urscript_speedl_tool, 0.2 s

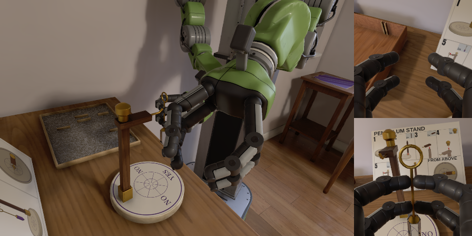R -15 254 443, -80 3 -60, -60 7 80, 1, tips 18 -9 130, 18 8 130, -18 8 130, -18 -8 130. L 37 168 194, -48 54 -70, -83 0 56, 36, tips 18 26 146, 18 -26 147, -18 -26 147, -18 26 147. Camera 430, 5 49 87, 100 -10 0

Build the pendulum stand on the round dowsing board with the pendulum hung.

speedl(in_tool([0.015, -0.043, 0.008, 0.18, 0.07, -0.22]), a=5) # right
rq_move(255) # right
set_thumb([0.000, 0.000, 0.000]) # right
set_index([0.000, 0.000, 0.000]) # right
set_middle([0.000, 0.000, 0.000]) # right
set_ring([0.000, 0.000, 0.000]) # right
speedl(in_tool([0.000, 0.000, 0.000, 0.00, 0.00, 0.00]), a=5) # left
rq_move(182) # left
set_thumb([0.000, 0.000, 0.000]) # left
set_index([0.000, 0.000, 0.000]) # left
set_middle([0.000, 0.000, 0.000]) # left
set_ring([0.000, 0.000, 0.000]) # left
